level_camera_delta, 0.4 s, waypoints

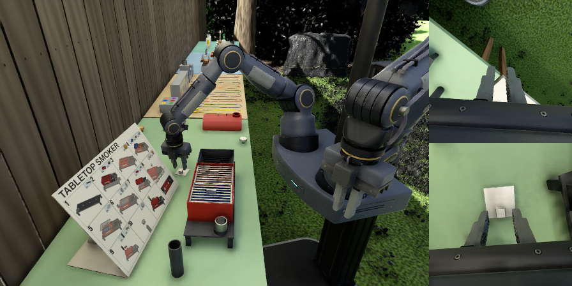R -151 631 950, 6 98 19, 95 0 -31, 34. L 257 377 412, 0 100 0, 55 0 -84, 16. Base. Camera 675, 0 48 88, 100 1 0

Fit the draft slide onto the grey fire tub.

R500523500500500500500 L500500499 B500500500
